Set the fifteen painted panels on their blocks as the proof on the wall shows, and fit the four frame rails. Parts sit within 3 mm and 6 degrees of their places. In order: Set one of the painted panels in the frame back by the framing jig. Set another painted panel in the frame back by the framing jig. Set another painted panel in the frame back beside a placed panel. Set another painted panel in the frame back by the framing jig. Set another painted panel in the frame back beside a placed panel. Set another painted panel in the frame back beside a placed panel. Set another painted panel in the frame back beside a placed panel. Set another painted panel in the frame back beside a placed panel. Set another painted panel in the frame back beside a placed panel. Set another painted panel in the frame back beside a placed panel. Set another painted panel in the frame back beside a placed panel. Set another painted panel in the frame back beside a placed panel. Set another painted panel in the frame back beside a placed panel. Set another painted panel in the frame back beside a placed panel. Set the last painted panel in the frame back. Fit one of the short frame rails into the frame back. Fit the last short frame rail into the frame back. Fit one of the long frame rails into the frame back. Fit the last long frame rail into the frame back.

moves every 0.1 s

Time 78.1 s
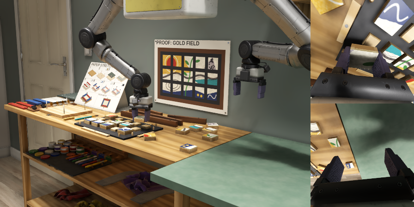C511 R592560592500600500572500431094e624513517 L482598647500600500410500543049e424502673

L486502550500525500500
L487503545500522500500
L490504534500516500500
L493505523500511500500
L496504511501506500500
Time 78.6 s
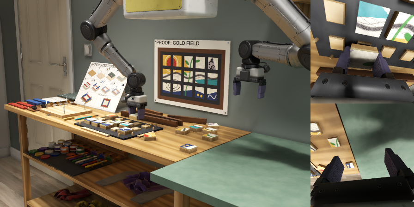C511 R592560592500600500572500431094e624513517 L476600666500600500428500569049e425493681

L499501503
hold
hold
L501509500
L501517500499500500500
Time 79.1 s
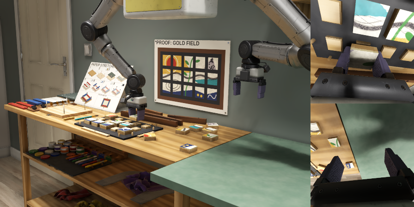C511 R592560592500600500572500431094e624513517 L476603666500600500428500570049e425494681

L501517499
L500512500
L499510501
L500509500
hold
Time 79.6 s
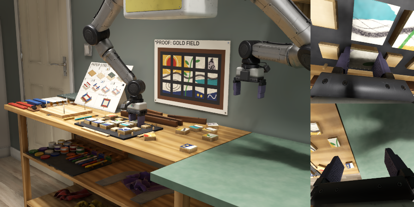C511 R592560592500600500572500431094e624513517 L477609666500600500428500570049e428498680

hold
L500500500500500500510
L500499500500500501507
hold
hold
hold
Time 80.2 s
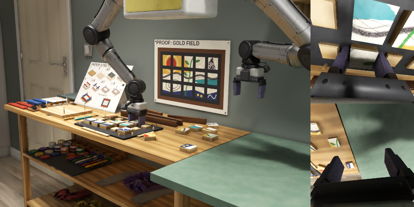C511 R592560592500600500572500431094e624513517 L476609666499600500428500570058e428498680

hold
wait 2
L500488500
L501476499500500500506
L508478496
L517488489
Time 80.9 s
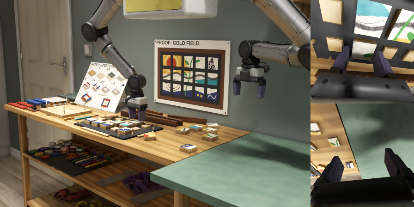C511 R592560592500600500572500431094e624513517 L478602665499600500428499570056e426494681

L529495480
L537497476
L543498474
L544500473
L544500471
